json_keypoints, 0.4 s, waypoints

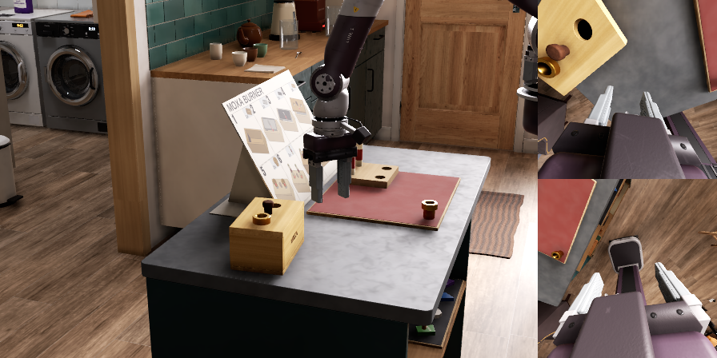R 344 -66 1139, 0 0 -100, 0 -100 0, 94. L 296 512 989, -5 0 -100, 5 -100 -1, 51. Base. Camera -934 1178 1495, 87 -38 -32, -40 -92 -1
{"right": {"points": [344.1, -65.5, 1259.5, 343.8, -8.8, 1139.3, 343.8, -122.8, 1139.6]}, "left": {"points": [302.1, 511.8, 1108.8, 298.2, 477.0, 988.7, 294.3, 547.5, 989.2]}, "base": [0.0, 0.0, 0.000]}

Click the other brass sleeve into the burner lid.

{"right": {"points": [344.1, -66.0, 1259.4, 344.0, -9.1, 1139.3, 344.0, -123.1, 1139.4]}, "left": {"points": [334.9, 370.0, 1087.5, 325.6, 331.8, 968.3, 317.2, 404.9, 968.2]}}
